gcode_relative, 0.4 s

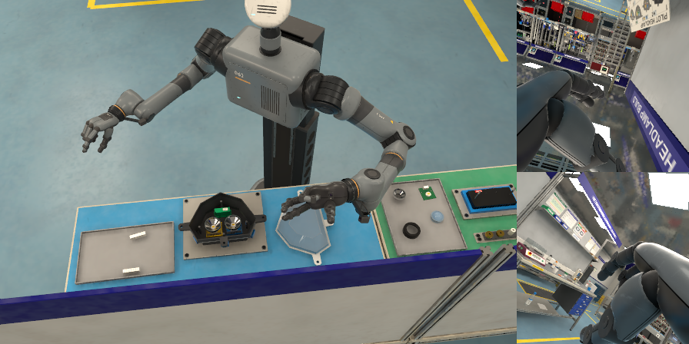R 507 -451 1109, 78 -7 -62, 62 -5 79, 44, tips 17 5 124, 27 87 125, 6 44 75, -13 40 67. L 489 370 1360, 88 3 47, -18 94 29, 96, tips 17 13 122, 29 -106 123, 6 -107 125, -13 -40 67. Base. Camera 992 561 2322, -47 -31 -82, -53 85 -2

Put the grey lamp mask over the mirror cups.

T1 G91 G1 X0.0 Y0.0 Z0.0 A0.0 B0.0 C0.0 S43.7
T2 G91 G1 X18.4 Y79.6 Z-106.8 A-62.5 B17.8 C-3.7 S96.0
